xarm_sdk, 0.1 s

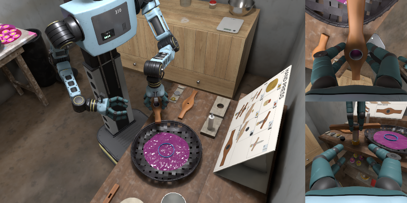R 306 -147 881, 66 71 -24, 73 -68 0, 55, tips 19 -36 131, 19 35 131, -19 35 131, -19 -36 131. L 413 -29 900, 1 -1 -100, -64 -77 1, 43, tips 19 29 130, 19 -30 131, -19 -31 130, -19 31 131. Base. Camera 1025 -522 1745, -55 42 -72, 67 74 -8
right.set_servo_cartesian([305.8, -146.5, 881.4, 179.6, -76.1, 47.5])
right.set_gripper_position(420)
right.move_thumb(18.6, -36.1, 130.8)
right.move_index(18.6, 35.3, 130.6)
right.move_middle(-18.6, 35.3, 130.6)
right.move_ring(-18.6, -36.0, 130.6)
left.set_servo_cartesian([413.4, -29.3, 899.7, 179.6, -0.8, -39.9])
left.set_gripper_position(329)
left.move_thumb(18.8, 29.2, 130.2)
left.move_index(18.6, -30.1, 130.6)
left.move_middle(-18.6, -31.1, 130.5)
left.move_ring(-18.6, 30.6, 130.6)
base.move(0.0, 0.0, 0.0)

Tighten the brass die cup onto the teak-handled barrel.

right.set_servo_cartesian([305.5, -146.4, 881.4, 179.2, -76.1, 47.9])
right.set_gripper_position(423)
right.move_thumb(18.6, -36.2, 130.7)
right.move_index(18.6, 35.7, 130.6)
right.move_middle(-18.6, 35.7, 130.6)
right.move_ring(-18.6, -36.4, 130.6)
left.set_servo_cartesian([413.1, -29.7, 897.1, 179.8, -0.6, -8.7])
left.set_gripper_position(217)
left.move_thumb(18.8, 10.8, 125.5)
left.move_index(21.6, -0.1, 120.6)
left.move_middle(-15.6, 0.9, 119.5)
left.move_ring(-15.6, -0.4, 119.6)
base.move(0.1, 0.0, 0.0)
